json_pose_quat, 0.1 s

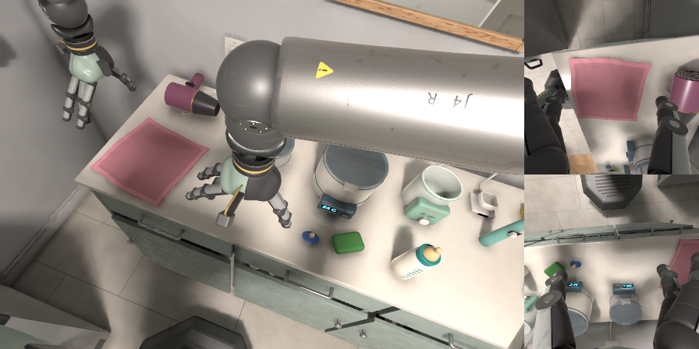R 410 -27 241, 0 0 -100, 0 100 0, 126, tips 0 -76 145, 23 102 129, 0 74 147, -23 102 129. L 590 420 169, -2 -2 -100, 98 -19 -1, 126, tips 0 76 145, 23 -102 129, 0 -74 147, -23 -102 129. Camera 191 -85 704, 54 10 -84, 33 -94 10
{"right": {"position": [0.410, -0.027, 0.241], "rotation": [0.001, 0.000, -1.000, 0.001], "gripper": 0.126, "thumb": [0.000, -0.076, 0.145], "index": [0.023, 0.102, 0.129], "middle": [0.000, 0.074, 0.147], "ring": [-0.023, 0.102, 0.129]}, "left": {"position": [0.590, 0.420, 0.169], "rotation": [0.002, 0.770, 0.638, -0.015], "gripper": 0.126, "thumb": [0.000, 0.076, 0.145], "index": [0.023, -0.102, 0.129], "middle": [0.000, -0.074, 0.147], "ring": [-0.023, -0.102, 0.129]}}

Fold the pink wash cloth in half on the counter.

{"right": {"position": [0.410, -0.027, 0.242], "rotation": [0.001, 0.000, -1.000, 0.000], "thumb": [0.000, -0.075, 0.145]}, "left": {"position": [0.587, 0.429, 0.171], "rotation": [-0.011, 0.766, 0.643, -0.008], "index": [0.023, -0.103, 0.129], "ring": [-0.023, -0.103, 0.129]}}
